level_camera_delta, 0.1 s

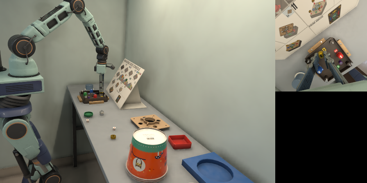R -228 470 1463, 0 100 0, 0 0 -100, 21. Base. Camera 543, 2 31 95, 100 -7 0

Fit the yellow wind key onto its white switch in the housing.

R500505500500502500495 B500500500
